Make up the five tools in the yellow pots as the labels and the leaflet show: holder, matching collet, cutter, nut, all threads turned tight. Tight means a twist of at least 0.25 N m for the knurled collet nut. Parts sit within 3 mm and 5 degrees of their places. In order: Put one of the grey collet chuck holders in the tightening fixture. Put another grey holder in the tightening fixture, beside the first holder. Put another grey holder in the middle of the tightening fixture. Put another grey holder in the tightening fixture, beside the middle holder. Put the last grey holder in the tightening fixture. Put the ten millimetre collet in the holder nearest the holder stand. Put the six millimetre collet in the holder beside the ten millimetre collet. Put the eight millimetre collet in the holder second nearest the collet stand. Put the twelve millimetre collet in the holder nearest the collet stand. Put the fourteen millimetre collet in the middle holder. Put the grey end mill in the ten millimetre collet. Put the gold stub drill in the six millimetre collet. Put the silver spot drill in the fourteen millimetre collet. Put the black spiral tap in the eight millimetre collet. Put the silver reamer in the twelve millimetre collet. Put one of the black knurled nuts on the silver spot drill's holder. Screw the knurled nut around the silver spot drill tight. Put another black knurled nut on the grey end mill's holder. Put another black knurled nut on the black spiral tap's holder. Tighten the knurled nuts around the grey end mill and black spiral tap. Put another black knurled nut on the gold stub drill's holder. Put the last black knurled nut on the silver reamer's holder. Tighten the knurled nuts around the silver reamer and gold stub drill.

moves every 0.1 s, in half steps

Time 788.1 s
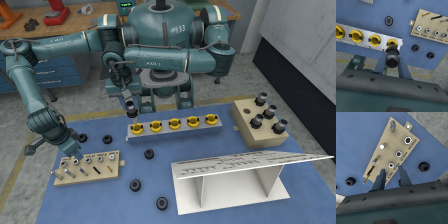C550 R408651323500600500420500560035e368578384 L460621357499600500401499486032e535574362

L500518500
L498542501e499516498
L498560501e501522497
L498564501
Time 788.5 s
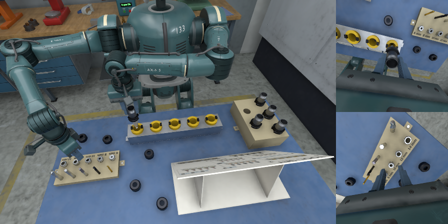C550 R408651323500600500420500560035e367578384 L460629357499600500401499486032e535578362

L501566502
L500560500
L500546500
L500528500
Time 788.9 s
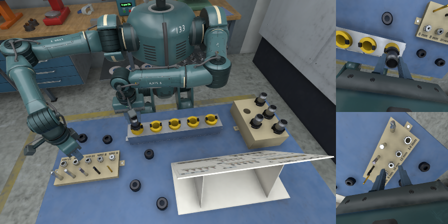C550 R408651323500600500420500560035e367578384 L460643357499600500401500486032e535585361

L501520502
L501516502
L500508500
hold
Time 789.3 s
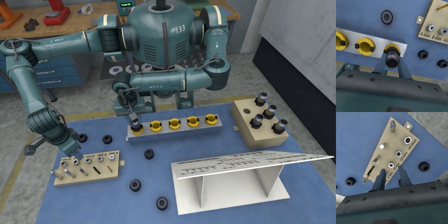C550 R408651323500600500420500560035e367578384 L460646357499600501401499486032e535587361

hold
hold
hold
L500496500500500500500
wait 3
L500500500500500500514
hold
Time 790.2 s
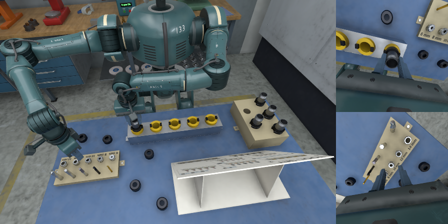C550 R408651323500600500420500560035e367578384 L460646357499600501401499486032e535587361

hold
hold
L500490500
L500466500499500498500
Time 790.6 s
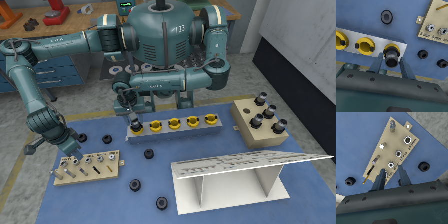C550 R408651323500600500420500560035e367578384 L460646357499600501401499486046e535587361

L513444500
L543434502
L577440502
L600460502
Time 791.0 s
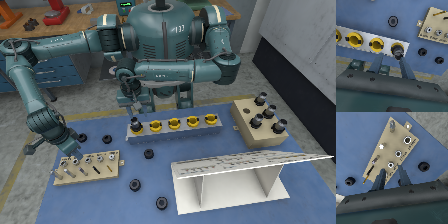C550 R408651323500600500420500560035e367578384 L469633357500600500401500486046e544580360

L608482502e607488504
L613496502
L614502502
L615504503
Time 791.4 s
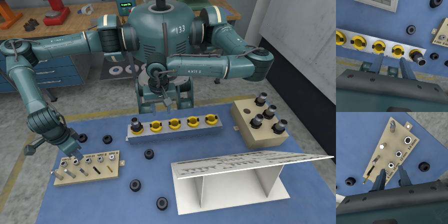C550 R408651323500600500420500560035e367578384 L492630357499600500401499486046e567580363

L617504503
L613504502
L614504502e606504557
L617502503e598502566
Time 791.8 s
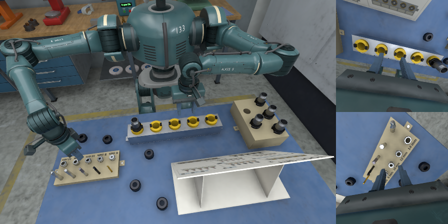C550 R408651323500600500420500560035e367578384 L514631358499600500401499486046e590581373

L615502503e593502574
L613502502
L614502502
L613502504502500499500
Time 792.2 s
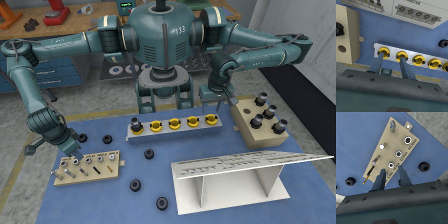C550 R408651323500600500420500560035e367579384 L542632358500600500401500487046e609583390

L613502504
L613502502
L610504501e539498586
L610504501
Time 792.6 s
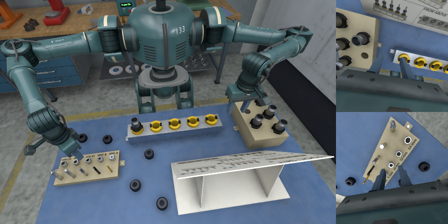C550 R408651323500600500420500560035e367578384 L566632359500600500401500487046e620584410

L606508502
L602518503
L589528502500500500500
L559544501
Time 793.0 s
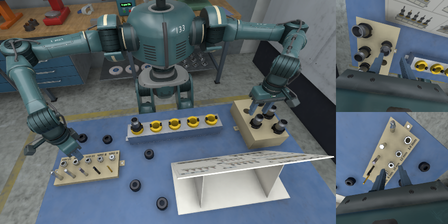C550 R408651323500600500420500560035e367578384 L585635359500600500401500486046e625585424

L527554499
L508552499
L502540499
L500520500
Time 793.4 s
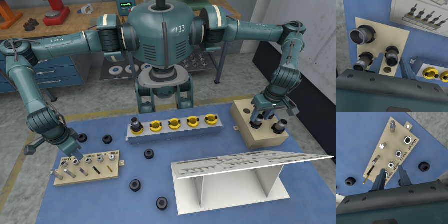C550 R408651323500600500420500560035e367578384 L591646359500600500401500487046e625587426

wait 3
L500500500
hold
hold
L500500500500500500475
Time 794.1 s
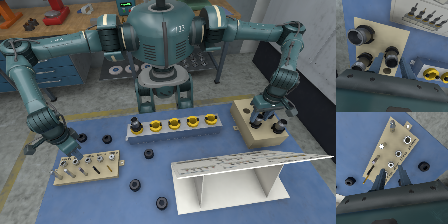C550 R408651323500600500420500560035e367578384 L591647359500600500401500487046e625588426

hold
hold
hold
hold
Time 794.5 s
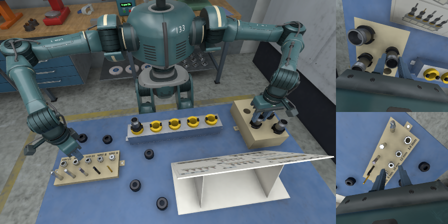C550 R408651323500600500420500560035e367578384 L591647359500600500401500487032e625588426

hold
L500490500
L500464500
L500434500
L498416501
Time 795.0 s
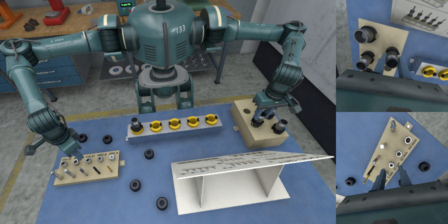C550 R408651323500600500420500560035e367578384 L591642359500600500401500486032e625587426

L491406499
L470412499
L445432500e492480465
L420458500e488476451
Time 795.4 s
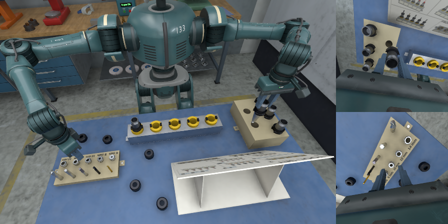C550 R408651323500600500420500560035e367578384 L585623359500600500401500487032e624583422

L403476499
L394486500
L392490500
L391494501
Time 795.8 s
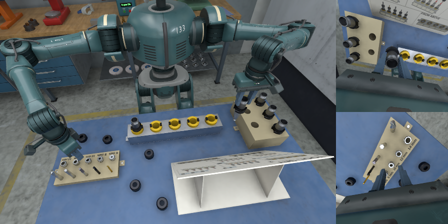C550 R408651323500600500420500560035e367578384 L566620359500600500401500487032e619580407

L390494499
L388494500500500500500
L390494499e436480416
L389494502e429476421
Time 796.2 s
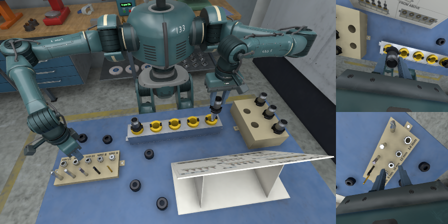C550 R408651323500600500420500560035e367578384 L539620359500600500401500486032e607577388

L391494501
L390492499
L390494499
L391494501498500501500
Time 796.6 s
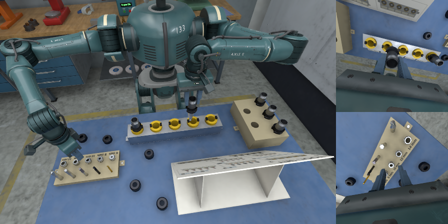C550 R408651323500600500420500560035e367578384 L516619359500600501401500486032e589573373

L397494501
L407494500
L413496500
L415500499e422488480
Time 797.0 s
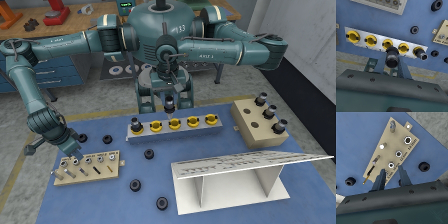C550 R408651323500600500420500560035e367578384 L495619360500600500401500486032e569571364

L422504499e425492485
L439508500e442498490
L462510500
hold
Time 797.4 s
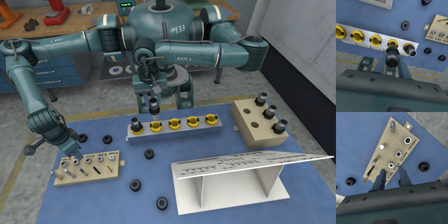C550 R408651323500600500420500560035e368578384 L481621360500600500401500486032e556570362

L496498501
hold
L500496500
hold
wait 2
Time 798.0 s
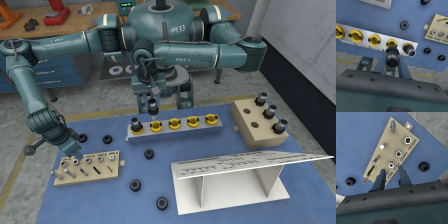C550 R408651323500600500420500560035e368578384 L481621359500600500401500486032e556571362

L501518502
L501542502
L500560500
L500568500
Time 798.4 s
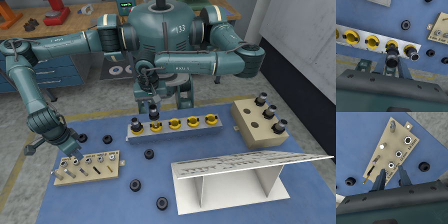C550 R408651323500600500420500560035e368578384 L481631360500600500401500486032e556575361

L501568502
L501560502
L500542500
L500528500
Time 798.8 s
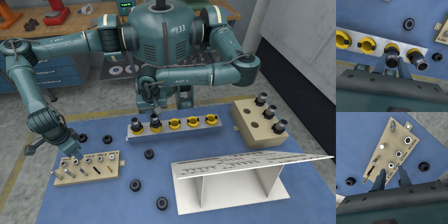C550 R408651323500600500420500560035e367578384 L481644360500600500401500486032e556583360

L500518500
L500516500
L500508500e500500500
L500502500e500496500
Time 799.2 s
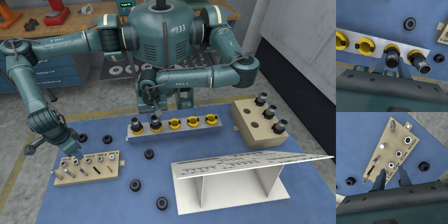C550 R408650323500600500420500560035e368578384 L481646360499600500401500486032e556584360

Le500498500
hold
hold
L500496500
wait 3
L500500500500500500514
hold
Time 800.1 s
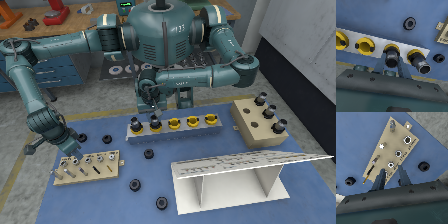C550 R408651323500600500420500560035e368577384 L481646360500600500401500486032e556584360

hold
hold
hold
hold
hold
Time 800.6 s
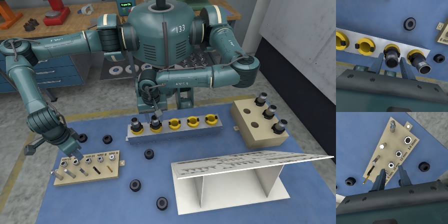C550 R408651323500600500420500560035e368577384 L481646360500600500401500486046e556584360

hold
L500492500
L500470500
L511448502
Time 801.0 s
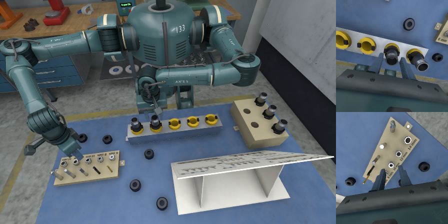C550 R408651323500600500420500560035e368577384 L481642360500600500401500486046e556582360

L537436511
L565438518
L587460521
L599484524
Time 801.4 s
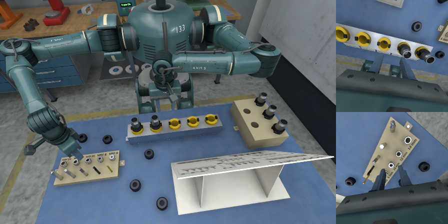C550 R408651323500600500420500560035e368577384 L496631363499600500401499486046e569577363

L602498527e601498538
L604502526e600500546
L604504526e601504557
L604506526e598508566
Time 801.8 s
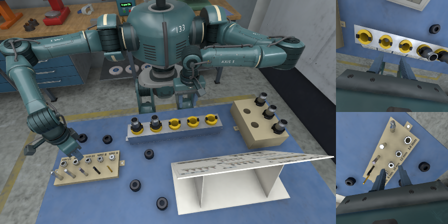C550 R408651323500600500420500560035e368577384 L518632369499600500401499486046e591577373

L604506526e598512577
L604506526e591510588
L606506527
L604506526
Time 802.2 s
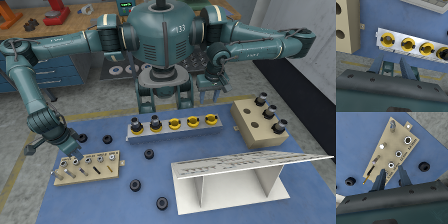C550 R408651323500600500420500560035e368577384 L541633375499600500401499486046e611579392

L604506528502500499500
L602506527
L604504526
L604504526
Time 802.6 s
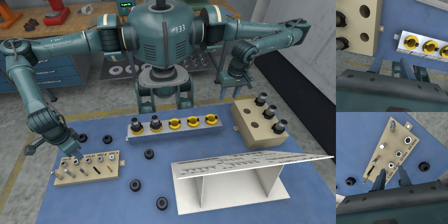C550 R408651323500600500420500560035e368577384 L563634381499600500401499487046e624583420

L602506527
L602506527
L599504526
L592504524
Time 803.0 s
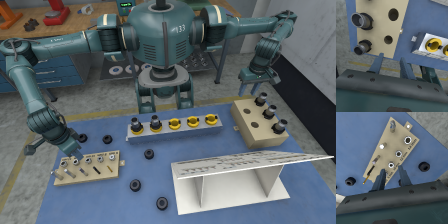C550 R408651323500600500420500560035e368577384 L585635386500600500401500486046e625585447

L584506523502500499500
L583508521e485508562
Re498506501 L580510519e484510554
L569518517
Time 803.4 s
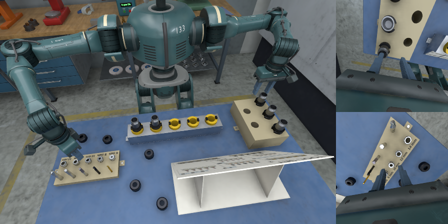C550 R408650323500600500420500560035e367578384 L602637391500600500401500486046e622586461

L548532511
R500502500 L525546506
L509546501
L502536499
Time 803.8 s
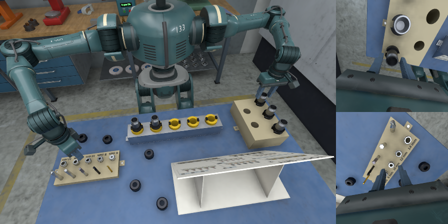C550 R408651323500600500420500560035e367578384 L607646392500600501401500486046e621586465

L500516500
L498504501
hold
hold
hold
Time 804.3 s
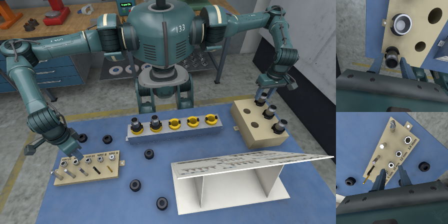C550 R408651323500600500420500560035e367578384 L607647392500600500401500486046e621585465

L500500500500500500475
hold
hold
hold
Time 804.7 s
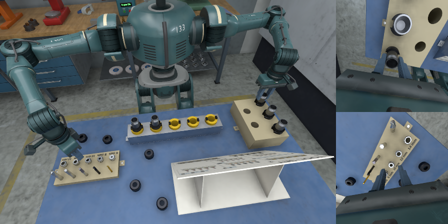C550 R408651323500600500420500560035e367578384 L607647392500600500401500486032e621585465

hold
hold
L500490500
L500464500
L499436498
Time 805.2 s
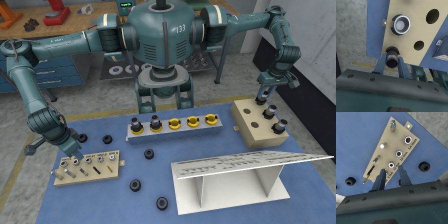C550 R409651323500600500420500560035e367578384 L607642392500600501401500486032e621585465

L500416500
L493408498e504508488
Re503494497 L474416492
L450430483
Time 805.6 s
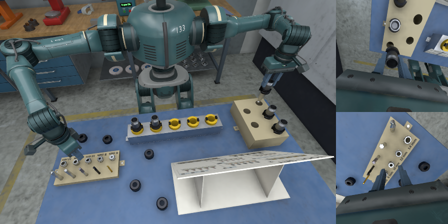C550 R408651323500600500420500560035e367578384 L603625391500600501401500486032e622586462

L425456477
L407476474
L400488472
L397492471
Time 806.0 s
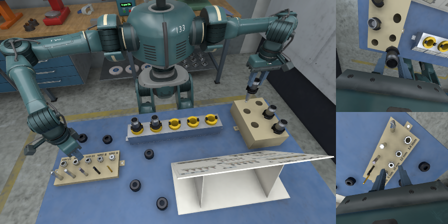C550 R408651323500600500420500560035e368577384 L586620386500600501401500486032e625584447

L397494469498500501500
L394494468e495478384
L392494469e481472374
L390494469e469472369
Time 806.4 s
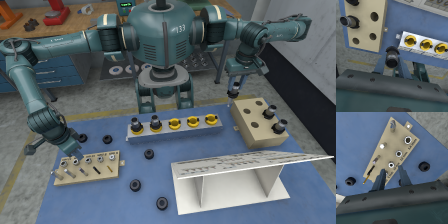C550 R408651323500600500420500560035e368577383 L561620379500600500401500487032e624580421

L393494471e455476372
L392494469e441476374
L392494469e431474384
L392494469
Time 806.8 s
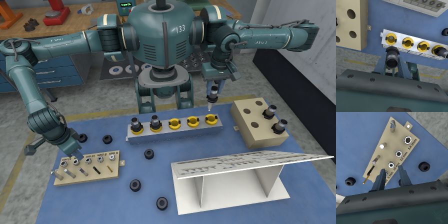C550 R408651323500600500420500560035e368577383 L538619373500600501401500487032e612575395

L395494470
L402494472
L409494474498500501500
L416496476
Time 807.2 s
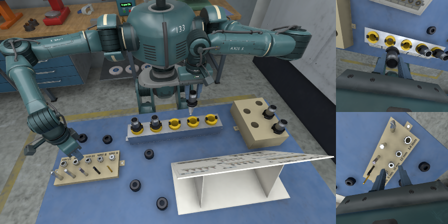C550 R408651323500600500420500560035e368577383 L517619367500600500401500487032e594571376

L418500477
L427504478
L442510484
L463510489
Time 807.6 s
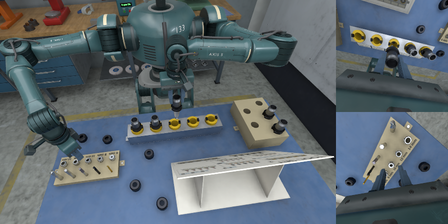C550 R408651323500600500420500560035e368577383 L503621363500600500401500487032e579571368

L484504495
L497498497
hold
hold
hold
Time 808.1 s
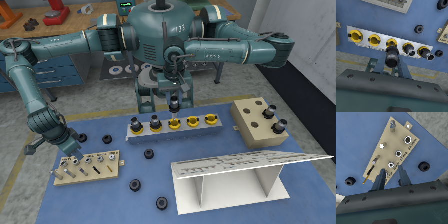C550 R408651323500600500420500560035e368577383 L502621362500600500401500487032e577571367

L501518502e500502500
L501542502
L500560500
L500568500
